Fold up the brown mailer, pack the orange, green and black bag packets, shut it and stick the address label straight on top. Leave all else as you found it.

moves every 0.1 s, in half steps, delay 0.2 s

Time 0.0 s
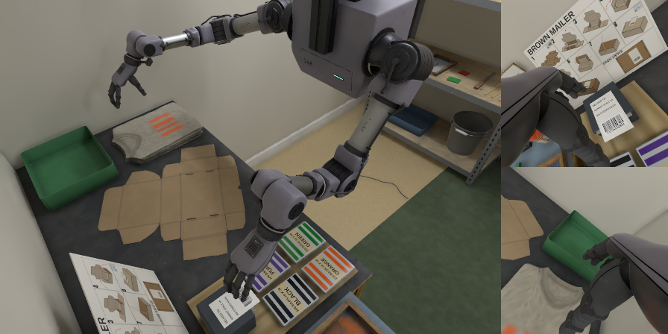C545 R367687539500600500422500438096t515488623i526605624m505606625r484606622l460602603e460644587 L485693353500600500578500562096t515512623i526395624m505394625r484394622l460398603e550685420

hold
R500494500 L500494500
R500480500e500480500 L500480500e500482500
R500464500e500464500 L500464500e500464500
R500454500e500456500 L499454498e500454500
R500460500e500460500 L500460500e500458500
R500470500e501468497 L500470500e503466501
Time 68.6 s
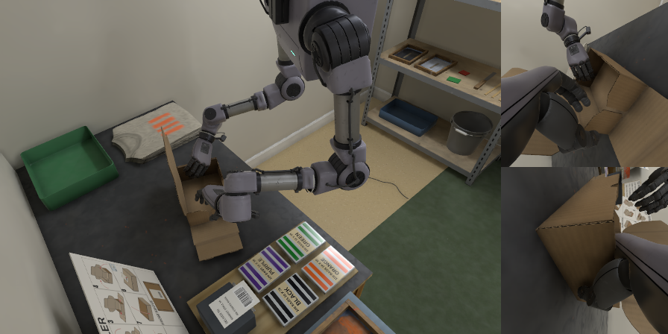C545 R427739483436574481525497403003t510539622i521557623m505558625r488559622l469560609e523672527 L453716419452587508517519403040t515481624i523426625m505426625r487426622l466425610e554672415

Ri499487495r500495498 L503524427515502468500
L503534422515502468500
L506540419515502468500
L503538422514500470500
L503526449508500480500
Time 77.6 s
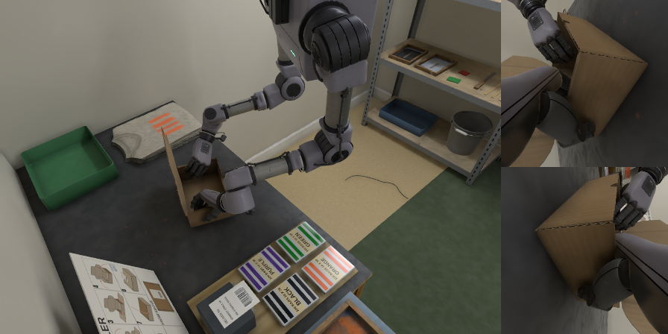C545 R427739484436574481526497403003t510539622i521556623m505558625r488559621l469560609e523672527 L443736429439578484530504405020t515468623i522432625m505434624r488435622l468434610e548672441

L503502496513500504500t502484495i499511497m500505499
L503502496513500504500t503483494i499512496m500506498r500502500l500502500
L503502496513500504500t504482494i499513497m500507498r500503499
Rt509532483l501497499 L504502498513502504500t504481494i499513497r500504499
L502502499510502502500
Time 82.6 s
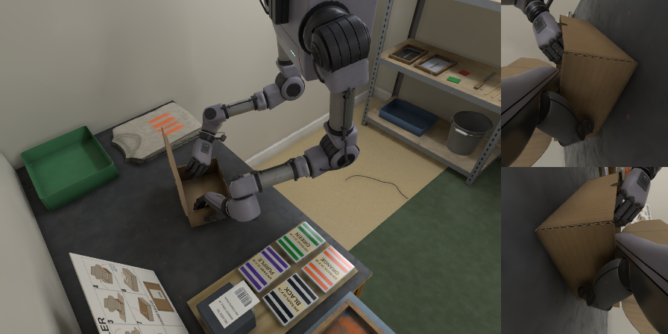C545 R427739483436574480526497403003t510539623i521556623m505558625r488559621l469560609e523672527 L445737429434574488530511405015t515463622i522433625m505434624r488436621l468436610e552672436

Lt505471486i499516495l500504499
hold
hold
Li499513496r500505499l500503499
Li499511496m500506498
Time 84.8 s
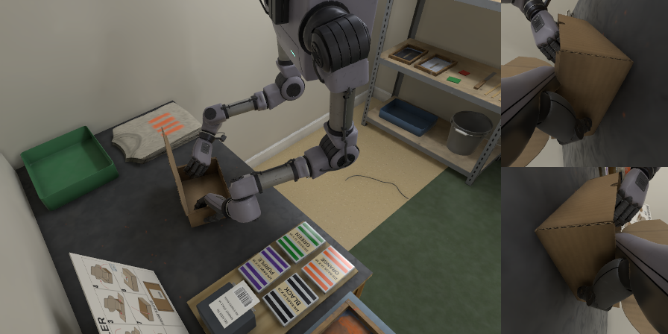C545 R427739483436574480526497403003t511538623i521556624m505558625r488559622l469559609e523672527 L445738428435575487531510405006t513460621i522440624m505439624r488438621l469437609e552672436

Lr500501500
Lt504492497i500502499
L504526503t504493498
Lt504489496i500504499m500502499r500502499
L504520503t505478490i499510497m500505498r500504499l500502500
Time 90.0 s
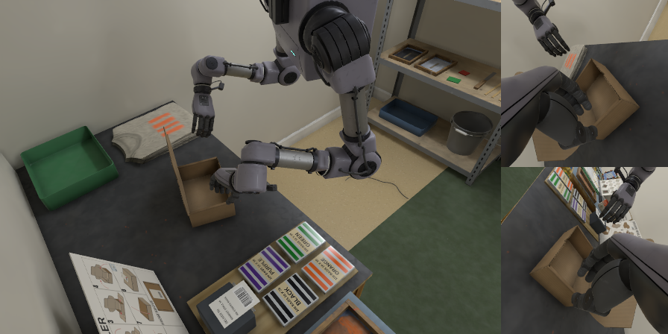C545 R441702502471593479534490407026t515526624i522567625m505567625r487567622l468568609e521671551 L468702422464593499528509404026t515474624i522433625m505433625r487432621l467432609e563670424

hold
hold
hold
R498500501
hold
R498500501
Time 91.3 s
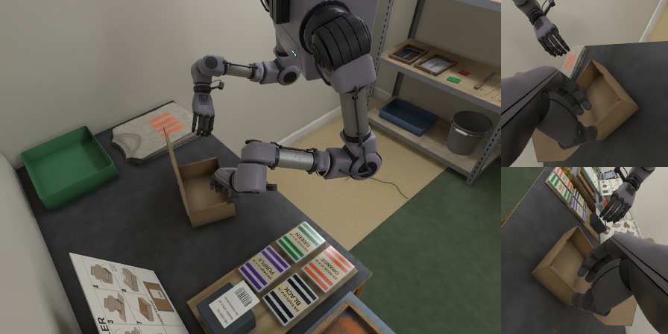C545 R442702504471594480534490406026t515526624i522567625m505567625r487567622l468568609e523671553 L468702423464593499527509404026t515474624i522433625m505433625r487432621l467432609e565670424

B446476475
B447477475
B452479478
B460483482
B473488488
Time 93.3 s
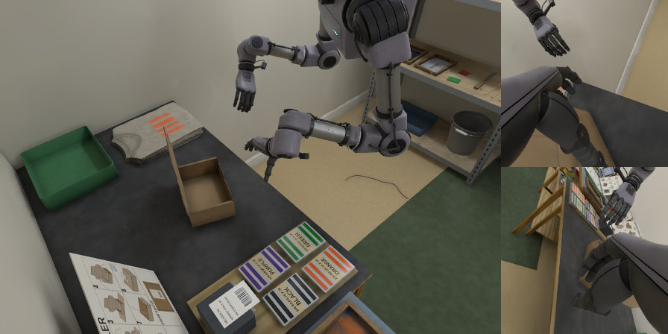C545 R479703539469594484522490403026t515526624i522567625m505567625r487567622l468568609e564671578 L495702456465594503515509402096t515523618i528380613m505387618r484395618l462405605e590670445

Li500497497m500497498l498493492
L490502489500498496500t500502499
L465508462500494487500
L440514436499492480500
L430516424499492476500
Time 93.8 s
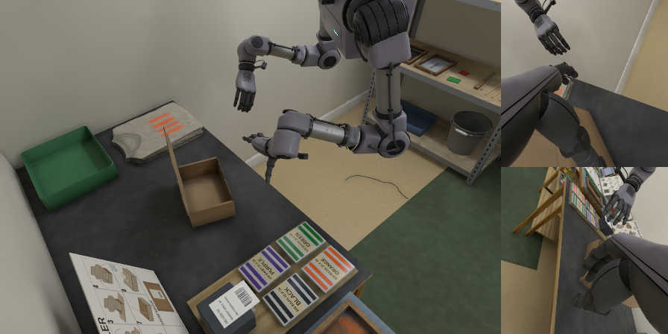C545 R479703540469594484522491403026t515526624i522567625m505567625r487567622l468568609e564671578 L494703455467594503517509402096t515537607i529368604m505367605r481367602l455375582e589670444

L433516426499490476500t500501499
L433518426499490476500
L433516426499490476500
L434516428499490476500
L458516431499490480500t500499500i500503503m500503503r500503503l500502503
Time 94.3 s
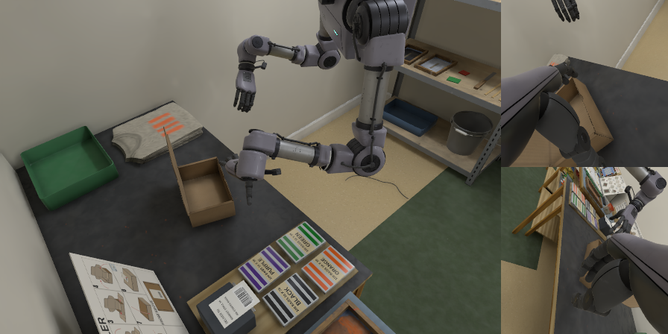C545 R479703539469594484522491403026t515526624i522567625m505567625r487567622l468568609e564671578 L477708435488599501526504404096t515537607i529368604m505367605r481367601l455375582e567670425

L516514438499490489500t500496503i499506506m500506506r501506506l501505506
L568514443498488496500t500493506i499509508m500509508r501509508l502507509
L593514444498488501500t500491509i499510509m500511509r501510509l502508509
L589512446498488501500t500489508i499511509m500511509r501511509l502509509
L584512448500490500500t500490505i499511508m500511508r501511508l502510509
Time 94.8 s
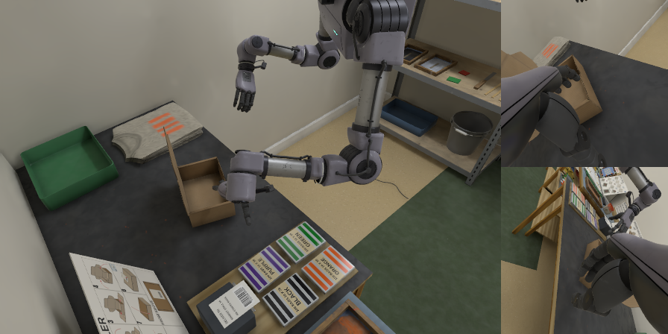C545 R479703539469594484522490403026t515526624i522567625m505567625r487567622l468568609e564671578 L479712417501600500536500407096t515532611i528375611m505374612r482374608l456381589e560664413

L585514447500490500500t500490504i499511507m500511507r501511507l502510508
L585512447501488502500i499506503m500506503r501506503l501505503
L585512447501488502500t500495502i499505503m500505503r501505503l501505503
L585512446502488499500t500497502
L585512446502488499500t500504498i500503501m500502500
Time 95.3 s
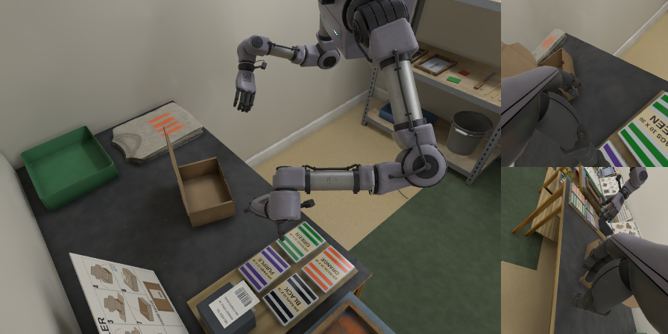C545 R479703539469594483522490403026t515526624i522567625m505567625r487567622l468568609e564671578 L502715404500600500546500411096t515517620i526390622m505389623r483389619l460395601e586646390

L585512446500488500500t500509495i500501500m500501500
L585512446500490500500t500505496
L580512450500490500500t500498500i500499500
L578512451502490499500t500496502
L578510451502490499500t500495503
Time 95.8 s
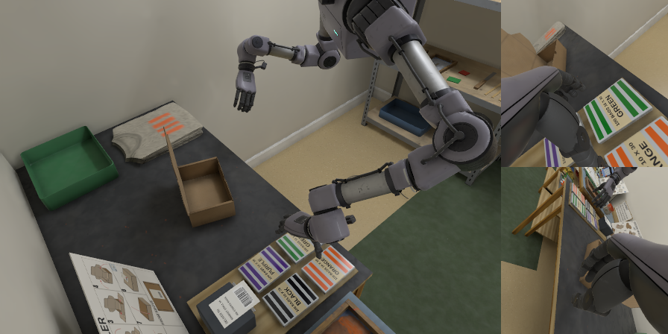C545 R479703539469594484522490403026t515526624i522567625m505567625r487567622l468568609e564671578 L525718390500600500555500416096t515521618i526392623m505391624r484391621l461399604e591612372

L575508453500490500500t500496502
L544504468500492500500t500495501i500504501m500502500
L515500490t500488503i500507503m500504501
Lt499500501i500499500m500499500
Lt499498501i500501500m500499500
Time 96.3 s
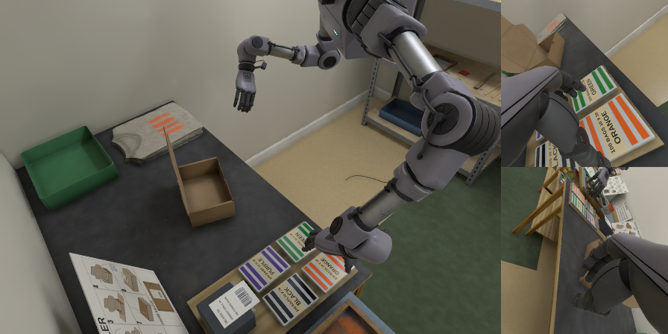C545 R479703539469594484522490403026t515526624i522567625m505567625r487567622l468568609e564671578 L542720379499600500562500421096t516514621i526394624m505392624r484391621l461399604e581597366

Lt500505499i500497499m500498500
Li500496498m500499500
L502512499
L502532499i500497499
L504548503
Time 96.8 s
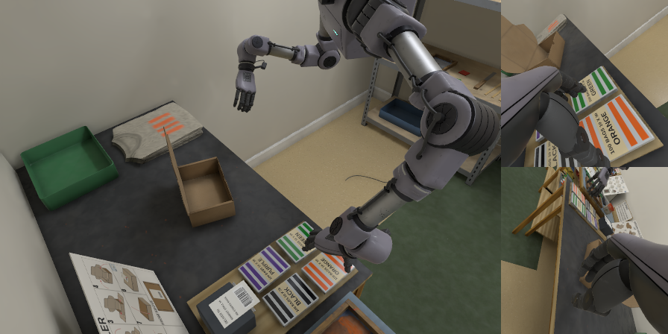C545 R479703539469594484522490403026t515526624i522567625m505567625r487567622l468568609e564671578 L542720379500600500561500421096t515514622i526395624m505392624r484391621l461399604e580597366

L502550504
L500544500
L499538498l499496498
L500536500
L500536500
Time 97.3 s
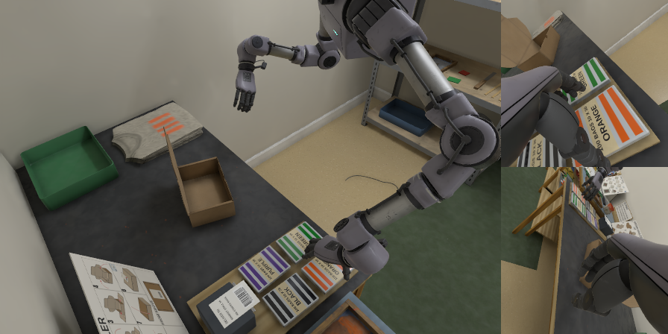C545 R479703539469594484522491403026t515526624i522567625m505567625r487567622l468568609e564671578 L542732379500600501561501421096t515514622i526392623m505391624r484391621l461399604e597616375

L500534500
L500526500
L500514500
hold
hold
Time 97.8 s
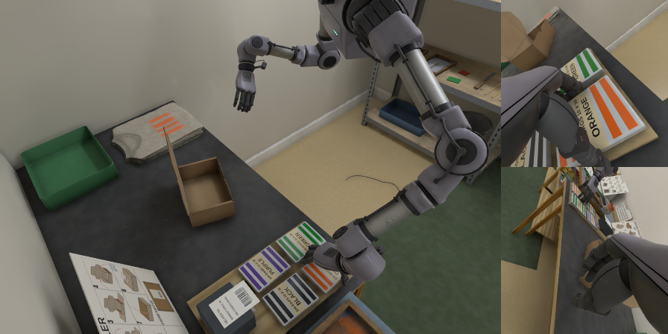C545 R479703539469594484522491403026t515526624i522567625m505567625r487567622l468568609e564671578 L542740379500600500561500421096t515515622i526392623m505391624r484391621l460396602e600629383

Lt500497501i499505502m500503501r500504501l501504502
Lt500494502i499509502m500507501r501507501l501506504
Lt500491502i500504501m500510501r501510501l502508504
Lt500496501i500498500m500511501r501510500l502507503
Lt500503499m500511500r500502500l501507503
Lt499491502i500505501m500501500l500501500
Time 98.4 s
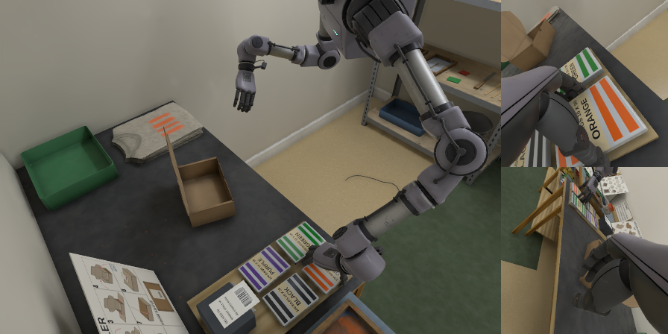C545 R479703539469594484522490403026t515526624i522567625m505567625r487567622l468568609e564671578 L542740379500600500561500421096t515512623i526397625m505395625r484397622l461402605e600630383

Lt499480504i499511503m500501501r500502501
Lt500470504i499512502m500502501
Lt501468503i499513502m500505501
hold
Lt502470503i499514502
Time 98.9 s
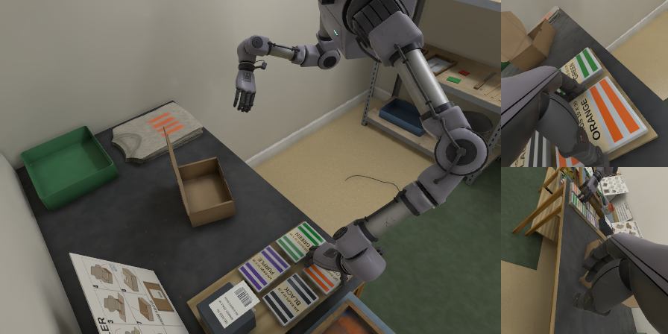C545 R479703539469594484522490403026t515526624i522567625m505567625r487567622l468568609e564671578 L542740379500600500562501421096t514510623i526397625m505399625r484399622l463410609e600629383

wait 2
L500490500
L500474500
L499442498
L492418502
L461432524500506500500t503470503i499513502
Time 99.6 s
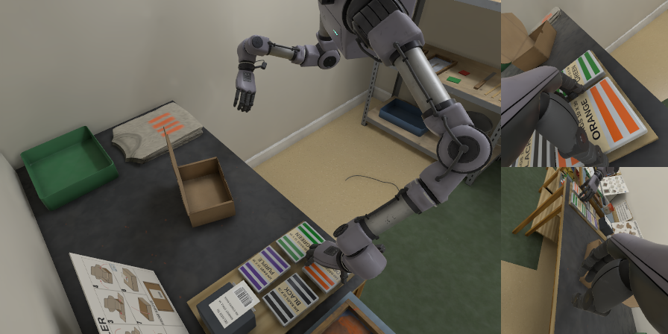C545 R479703540469594484522490403026t515526624i522567625m505567625r487567622l468568609e564671578 L542738379500600500562500421096t514510623i526398625m505399625r484399622l463410609e599626381

L426462549502510499500
L409480564502512499500
L407482561500512500500
L405480555498512501500
L404478558500512500500
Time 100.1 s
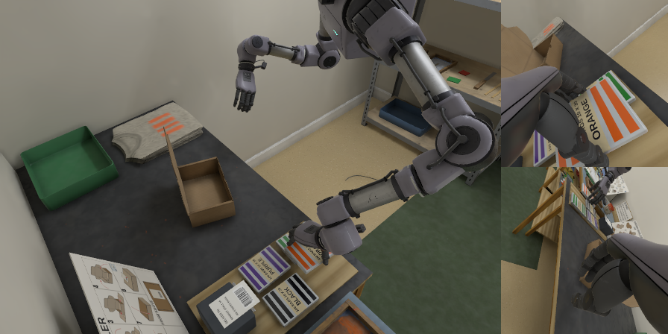C545 R479703540469594484522491403026t515526624i522567625m505567625r487567622l468568609e564671578 L527723389501600500556500417096t515510623i526398625m505399625r484399622l463409608e594615374

L405478560501512502500
L407480556499512503500
L406480557498514501500
L407480559500514500500
L405480560500512500500t504470503
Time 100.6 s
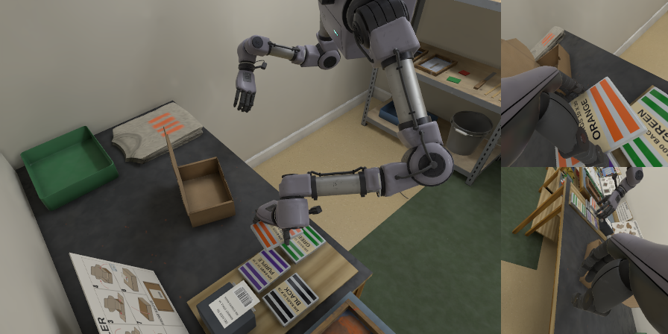C545 R479703539469594484522491403026t515526624i522567625m505567625r487567622l468568609e564671578 L502718404500600500546500411096t515510623i526398625m505399625r484399622l463409608e589644389

L406480562500512500500
L408482562500512500500
L411486563500510500500
L416492568500508500500
L419496575498506501500
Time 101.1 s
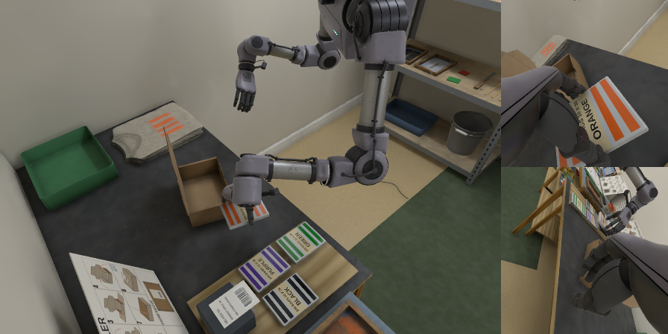C545 R479703539469594484522491403026t515526624i522567625m505567625r487567622l468568609e564671578 L477713420500600500535500406096t517510623i526398625m505400626r484400622l463409608e563664412

L422502580498504501500t501470503r500503500
L425506581
L428508584
L430510587
L432512586
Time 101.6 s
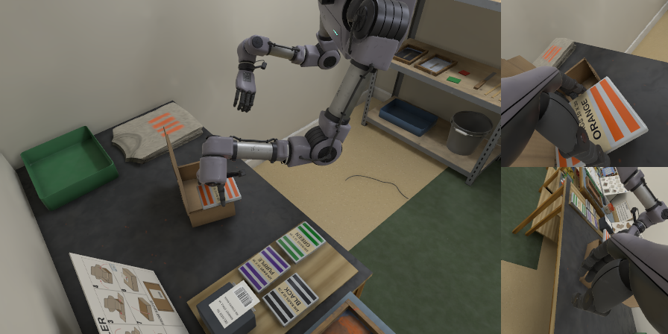C545 R479703539469594484522491403026t515526624i522567625m505567625r487567622l468568609e564671578 L456714440501600500531500405096t516510623i526398625m505400626r484400622l463409608e539667436

L435512580
L460506550
L485502519
hold
L503500496501500502500
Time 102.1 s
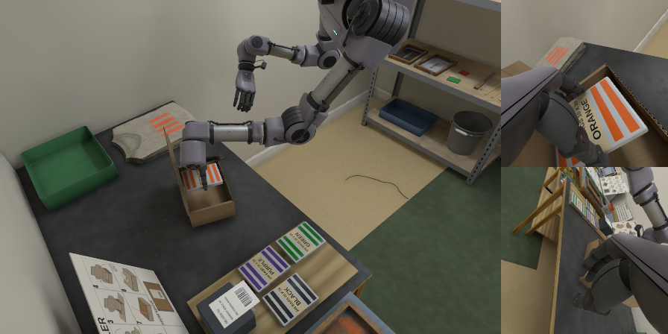C545 R479703540469594484522491403026t515526624i522567625m505567625r487567622l468568609e564671578 L441716458501600500531500405096t516510623i526398625m505400626r484400621l463409608e523661452

hold
L500500500
L500504500
L500528500
L497552499500502500500
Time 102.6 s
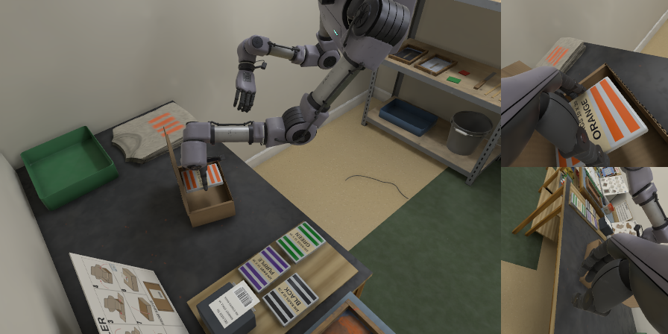C545 R479703539469594484522490403026t515526624i522567625m505567625r487567622l468568609e564671578 L442717458500600500531500405096t516510623i526398625m505400626r484400621l463408608e523661452

L499564498t501470503i499513502r500504501
L497560499
L500554500
L501550502
L500536500
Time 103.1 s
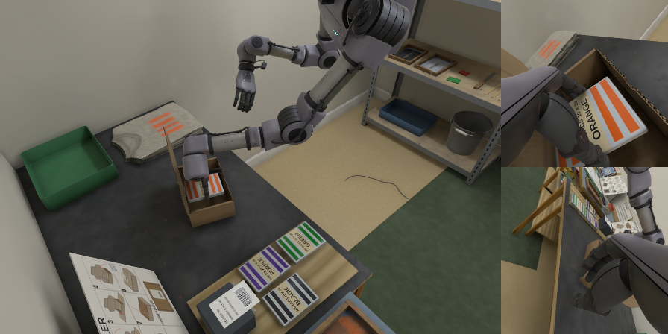C545 R479703539469594484522491403026t515526624i522567625m505567625r487567622l468568609e564671578 L441731458500600500530500405096t515510623i526398625m505399626r484400622l462408608e520659451

L500526500
L497522499
L500522500t502477503i500510502m500504500r500503500
L500512500t500493502i500503501m500501500r500501500l500499500
Lt500501500i500499500m500499500r500499500
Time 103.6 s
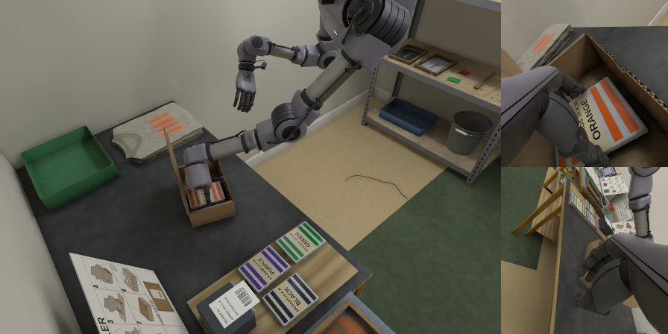C545 R479703539469594484522490403026t515526624i522567625m505567625r487567622l468568609e564671578 L441740458500600500530500405096t515510623i526398625m505399626r484400622l462408608e516656449

hold
Lt500499500i500498499m500499500r500499500l500499500
Lt500499500m500499500r500499500
Lt500502499i500496498m500497500r500497500l499498499
Lt500506498i501489495m500493499r499493499l499493497
Lt500508497i502485492m500491497r499491497l498492496
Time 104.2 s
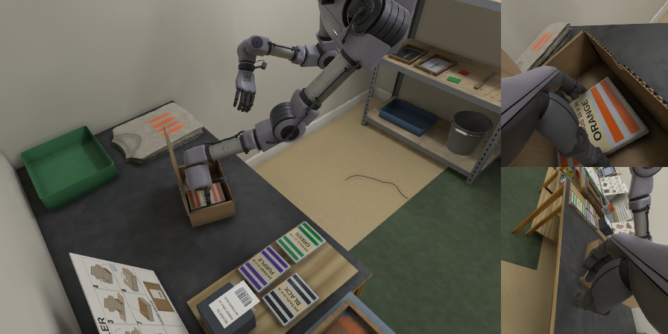C545 R479703539469594484522490403026t515526624i522567625m505567625r487567622l468568609e564671578 L441741458500600500530500405096t515513622i526398625m505398626r484398622l462407608e515655449

Lt500504498i501487493l498490495
Lt500500499i501494496
Li500500499l499496498
Li500501500l499496497
Lt500499500i500500499l499496497
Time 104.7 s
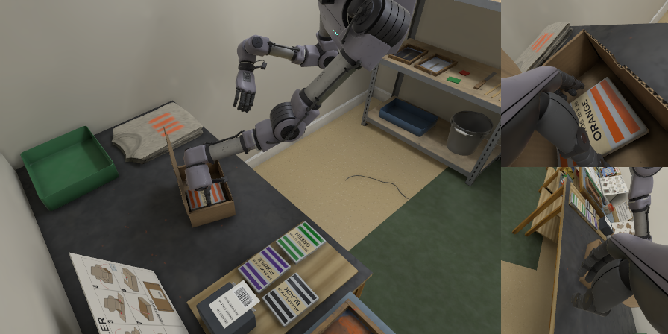C545 R479703539469594484522490403026t515526624i522567625m505567625r487567622l468568609e564671578 L441741458500600500530500405096t515519620i527388622m505388623r483389619l460397602e515655449

Ll499497498
hold
hold
L498468501
L500436500
L502422499
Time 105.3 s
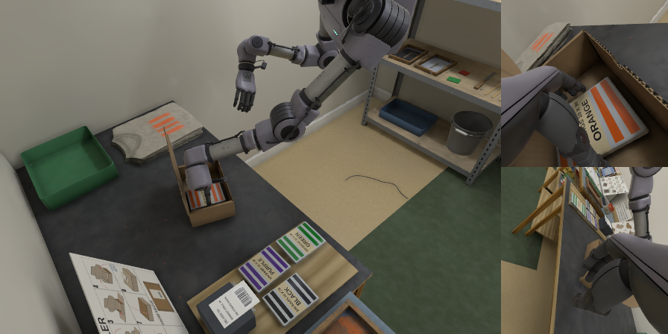C545 R479703539469594484522490403026t515526624i522567625m505567625r487567622l468568609e564671578 L442741458500600500530500405096t515517620i526393624m505388623r483388619l459393600e515655449

L502424499
L500420500
L504426495
L524448468
L548474435
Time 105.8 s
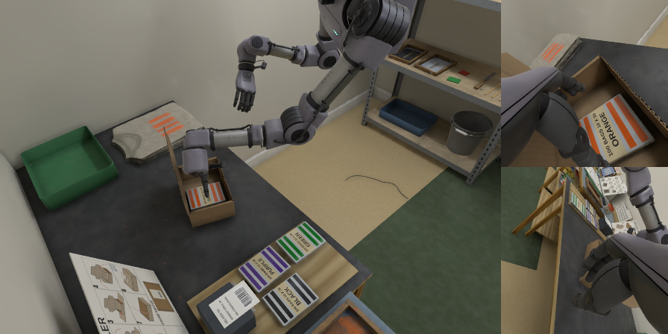C545 R479703539469594484522490403026t515526624i522567625m505567625r487567622l468568609e564671578 L442722458499600500531500405096t515517620i526393624m505388623r483388619l459393600e523661452

L564486418
L566488417
L564486418
L564486418
L562486419
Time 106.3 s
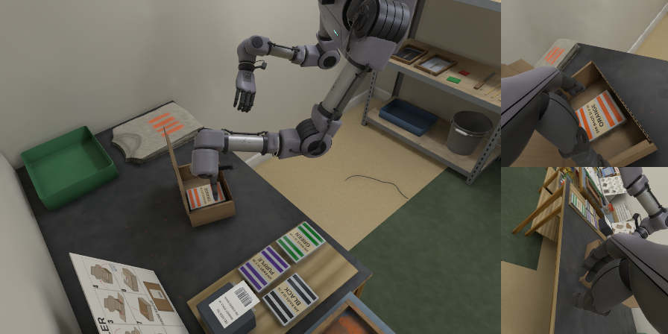C545 R479703539469594484522490403026t515526624i522567625m505567625r487567622l468568609e564671578 L453713443499600500531500405096t515517620i526393624m505388623r483388619l459393600e535666441

L564488423i500498499m500501501r500501501l500501501
L572500439501494497500t500499501
L581512456502488499500
L587518467500486500500
L587516467500486500500
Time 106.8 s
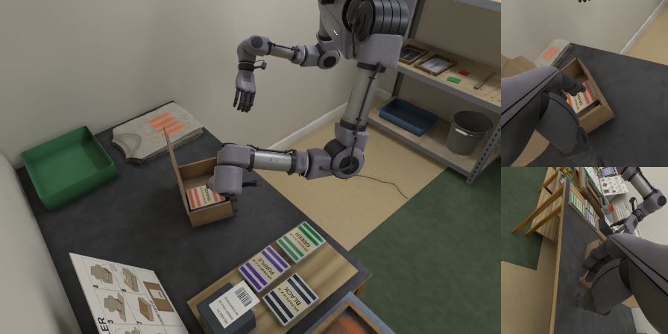C545 R479703539469594483522490403026t515526624i522567625m505567625r487567622l468568609e564671578 L471710423500600500532500405096t515517620i526394624m505389623r483389619l459394601e553666419

L586516465500486500500
L587518464500486500500
L588518466502486499500
L588518466502486499500
L586516465500486500500
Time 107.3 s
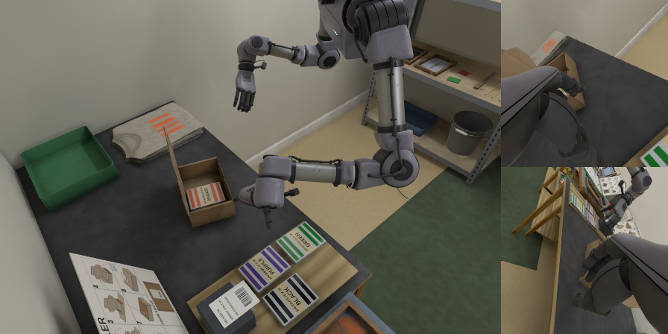C545 R479703539469594483522490403026t515526624i522567625m505567625r487567622l468568609e564671578 L494715414500600499544500410096t515517621i526394624m505389624r483389620l460395601e581657402

L587516467500486500500
L585516468500486500500
L580516468500488500500
L552510478500492500500
hold
